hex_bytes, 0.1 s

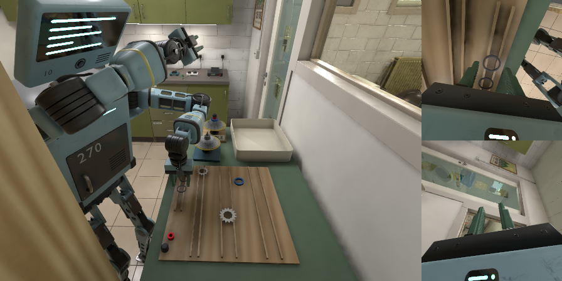R -50 109 843, 44 -2 90, -49 -84 22, 29. L -122 633 614, 0 100 0, -100 0 2, 53. Base. Camera 688, 1 55 83, 100 -1 0

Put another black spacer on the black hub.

800800800800800800BB67FE7FF84980080080083A800800800
